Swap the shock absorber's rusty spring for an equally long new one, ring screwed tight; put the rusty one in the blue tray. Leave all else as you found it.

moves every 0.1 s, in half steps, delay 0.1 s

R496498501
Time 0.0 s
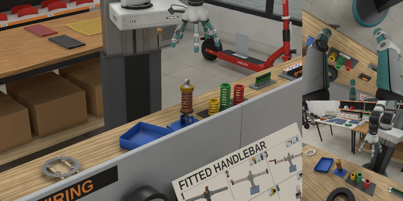C525 R540660726500600500595500530158t500410647i585472647m553573647r447573647l415472647e495534792

R497496497500506500500t500504500i496501500m498497500r502497500l504501500
R496494489499516498500t500507500i493502500m496494500r504494500l507502500
R494490479497532499500t500510500i491503500m494492500r506492500l509503500
R490486469497546499500t500510500i490503500m494491500r506491500l510503500
R489486461499556496500t500509500i490504500m494491500r506491500l510504500
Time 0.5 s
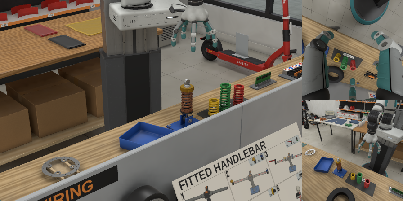C525 R539659722500600499599500512147t500419647i577475647m548566647r452566647l423475647e495534791

R489484455499564496500t500507500i490504500m494491500r506491500l510504500
R488484453497568499500t500505500i490504500m493491500r507491500l510504500
R489484455497568497500t500505500i490503500m493491500r507491500l510503500
R491486456499568496500t500506500i489503500m493491500r507491500l511503500
R489488455499568496500t500507500i489503500m493491500r507491500l511503500
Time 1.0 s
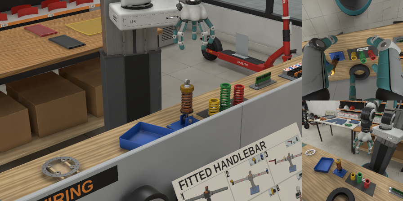C525 R537655710502600497588497452118t500429647i563480647m538553647r462553647l437480647e495536787

R487490456499568496500t500508500i489503500m493491500r507491500l511503500
R488490459499568496500t500509500i489503500m493491500r507491500l511504500
R490490459500568496500t500509500i489504500m493490500r507490500l511504500
R490490459500568496500t500509500i489504500m493490500r507490500l511504500
R488494459501568497500t500509500i489504500m493490500r507490500l511504500
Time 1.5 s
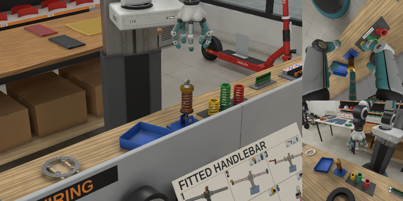C525 R535653697503600496541495409088t500442647i547485647m528539647r472539647l453485647e496538780

R489496461499568498500t500510500i493502500m497495500r503495500l507502500
R490498463499568496500t500511500i494502500m497495500r503495500l506502500
R491496465500568496500t500511500i496501500m498497500r502497500l504501500
R491498465500570496500
R492500464500570496500t500507498i488504497m493490497r507490497l512504497
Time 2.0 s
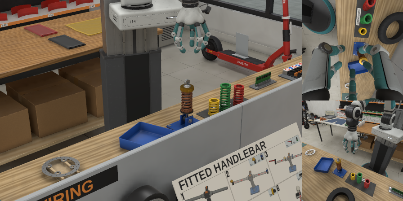C525 R533652686502600495476495403064t500457647i537488647m523531647r477531647l463488647e497541774

R491502465500568496500t500502500i499500500m499499500r501499500l501500500
R491504467501568497500t500502499i498501499m499499499r501499499l502500499
R492506469503568497500t500502501i504499501m503504501r497504501l496498501
R492506469503568497500t500502500
R490506469501568497500
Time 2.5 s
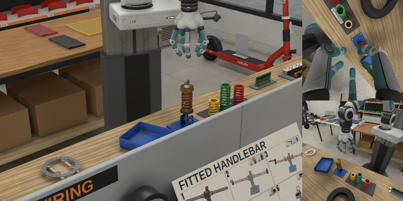C525 R532654677502600496422499438057t500462647i533489646m521529646r479529646l467489646e498546766

R491508471501568497500
R492512473501568497500l499500500
R492512473501570497500
R492514475501570497500
R495514476502568499500
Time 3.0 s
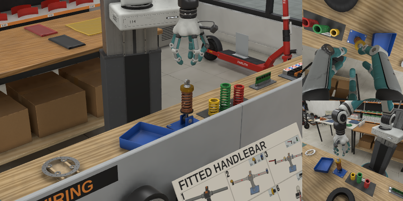C525 R530657668501600496400501499058t500463646i534489647m522530647r478530647l465488647e499551759

R493516477504568499500
R493518477504568499500
R494520479502564499500
R493518483502560499500
R495514487502548499500
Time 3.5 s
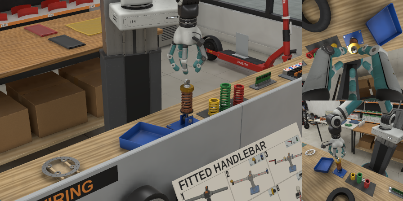C525 R529663662500600499419501558058t500463646i534489647m522530647r478530647l465488647e500557752

R497510493500534500500
R497504497500518500500
R498500501500506500500
hold
hold
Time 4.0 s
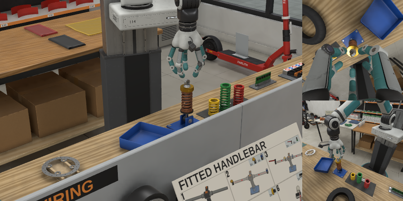C525 R529665660500600500434500575058t500463646i534489647m522530647r478530647l465488647e500560749

R496498501500500500500
hold
hold
R495496504
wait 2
R496498501
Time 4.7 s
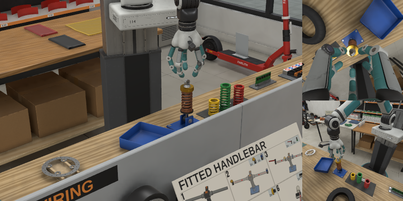C525 R528664660500600500434500575058t500463646i534489647m522530647r478530647l465488647e500560750

hold
R498500501
R498516501
R498536501
R498548501
R498550501
R499546503
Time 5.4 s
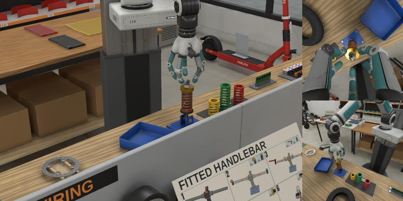C525 R528671660500600500434500575058t500463646i534489647m522530647r478530647l465488647e501563747

R499536503
R499520503
hold
R496498501
hold
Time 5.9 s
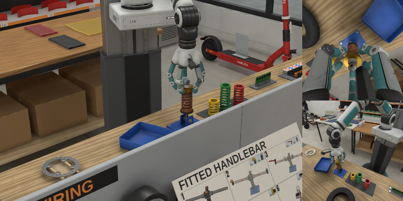C525 R528680660500600500434500575058t500463646i534489647m522530647r478530647l465488647e502566745

Rt500501500i499500500m499499500r501499500l501501500
Rt500505500i495501500m497496500r503496500l505502500
hold
Rt500505500i495502500m497496500r503496500l505502500
Rt500505500i495502500m497496500r503496500l505502500
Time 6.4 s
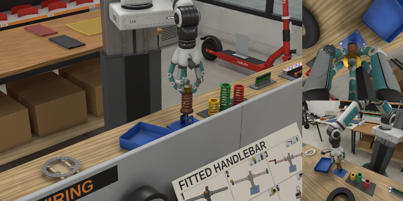C525 R528680660500600500434500575050t500467646i531490647m520527647r480527647l469490647e502566745

Rt500505500i495502500m497496500r503496500l505502500
Rt500499500i495502500m497496500r503496500l505501500
Rt500499500i499500500m497496500r501500500l501500500
Rt500509497i488504495m493491495r507490495l512503495
Rt500520491i475508486m485480486r515480486l525508486
R498498501500496500500t500528485i465512476m479472476r521471477l535512476
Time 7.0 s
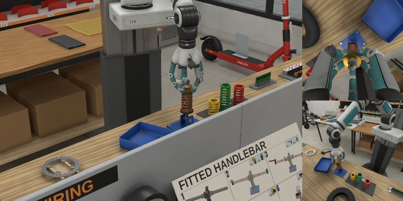C525 R528680660500600500434500575042t500470647i527491647m516522647r483523647l472491647e502566745

R498496501500460500500t500526486i466511477m480472478r521472478l534511477
R498496501500418500500r521473479l534511478
R499496503500400500500l533511479
R497496503500396500500i466509479r522474479
R497496503500394500500
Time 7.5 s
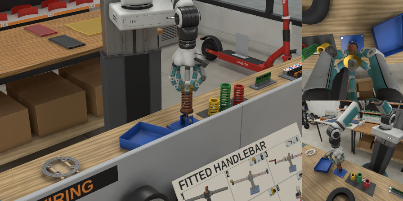C525 R528680660500600500403500524039t500471646i526493646m516522646r483522646l474491646e502566745

R497496503500394500500
R497496503500396500500
R497496503500396500500
R497496503500394500500
R497496503500394500500i466509478m480473479r522474479l532512479
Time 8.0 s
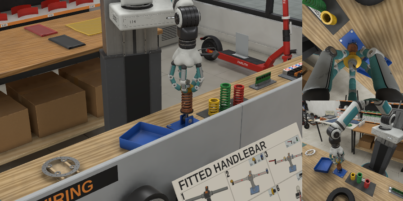C525 R528680660500600500427500431039t500472646i526492646m516522646r483522646l474491646e502566745

R497496503500396500500
R497496503500396500500
R497496503500396500500
R496496501500394500500
R496496501500394500500
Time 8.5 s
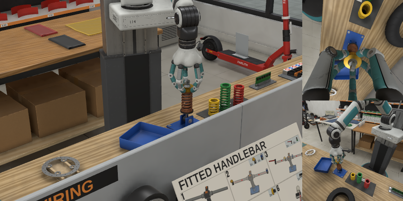C525 R528680660500600500518500402040t500472646i526492646m516522646r484522646l474492646e502566745

R497496503500396500500
R497496503498396501500
R497496503498394501500
R496496501500394500500
R496496501500396500500
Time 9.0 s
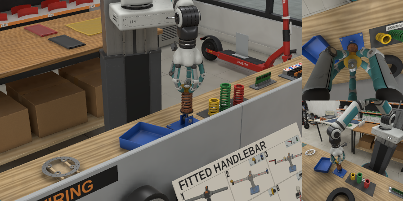C525 R528680660500600500592500462040t500472646i526492646m516522646r484523646l474492646e502566745

R496496501500396500500
R496496501500394500500
R496496501500394500500
R496496501500396500500
R496496501499396498500
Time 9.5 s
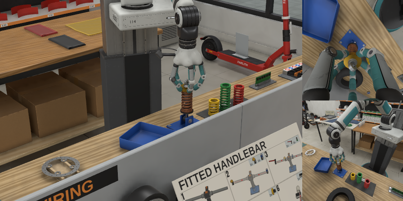C525 R528680660500600500582500557040t500472646i526492646m516522646r484523646l474492646e502566745

R496496501499394498500
R496496501498394501500
R496496501498422501500i466508478m479473478r523474479
R496496501500466500500
hold
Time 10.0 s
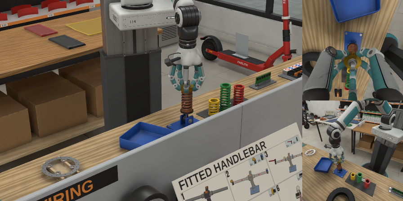C525 R528680660500600500512500599040t500472646i526492646m516522646r484523646l474492646e502566745

hold
Rt500518491i475506486m484480487r517481487l524507487
R496496501499502498500t500505498i492502497m495494497r505494497l508502497
R496496501499504498500t500499500i501500500m500501500r499500500l500500501
R496496501500506500500l499500500
R496496501500508500500m500500499r500500499
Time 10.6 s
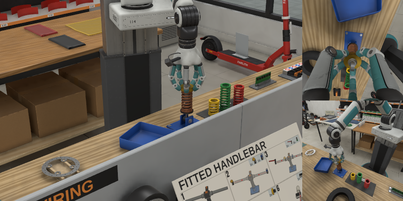C525 R528680660500600500513500599042t500470646i527491647m517523647r483524646l472492647e502566745

R496498501500518500500t500500499i501500500m500500499l500500499
R496498501500552500500t500497500i503499500m501502500r499502500l498499499
R499498503500586500500t500493500i507498500m504506500r496504500l495496499
R498498501500600500500m504507500r495505500l494495499
R498498501500602500500t500497500m503505500r497503500l496497500
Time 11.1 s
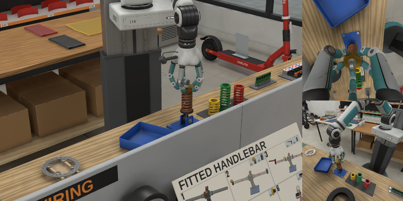C525 R528679660500600500549500587049t500467646i530491647m519525646r482526646l469492646e502566745

R498498501500604500500i502499500m501502500
R499498503500604500500l500500501
R497498503500604500500
R497498503499604498500
R498498501499602498500
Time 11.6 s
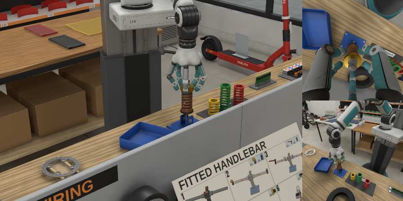C525 R528679660500600500600500507057t500464646i535489647m522530646r479529646l465488647e502566745

R498498501500602500500
R498498501502604499500
R498498501500604500500
R496498501500604500500
R497498503500602500500
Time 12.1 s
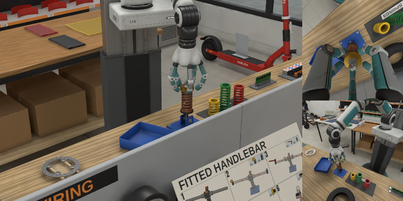C525 R528679660500600500561500421057t500464646i535489647m522530646r479529646l465489647e502566745

R497498503499602498500
R499498503499604498500
R498498501500604500500
R498498501500602500500
R498498501500602500500
